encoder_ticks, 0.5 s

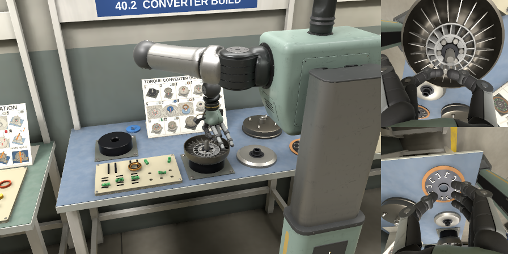R joints 100 70 -121 119 -64 -1 -44, 400 -329 123, -3 14 -99, -100 -1 3, 27, tips 0 -23 145, 23 22 146, 0 21 146, -23 22 146. L joints 90 46 -113 119 -70 -7 2, 401 212 103, -7 -1 -100, 93 35 -7, 5, tips 0 14 130, 23 -104 128, 0 -9 131, -23 -103 128. Torso joints 845. Base. Camera -803 555 827, 87 -18 -47, -21 -98 -2
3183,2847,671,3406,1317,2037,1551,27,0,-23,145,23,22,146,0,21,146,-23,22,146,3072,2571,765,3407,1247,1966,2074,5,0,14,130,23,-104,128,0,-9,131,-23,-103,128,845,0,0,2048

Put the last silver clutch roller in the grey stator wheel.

3183,2847,671,3407,1317,2037,1551,27,0,-23,145,23,22,146,0,21,146,-23,22,146,3044,2565,756,3386,1268,1942,2058,0,0,0,120,23,-103,128,0,11,117,-23,-103,128,845,0,0,2048
